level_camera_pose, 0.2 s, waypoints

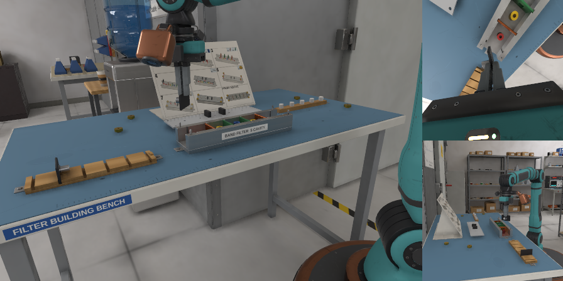R -76 134 720, 0 100 -1, 96 0 -27, 4. Camera 295, -1 36 93, 100 4 0
R481533430500600499596500473004

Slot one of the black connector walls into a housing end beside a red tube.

R483535432500600499597500525000
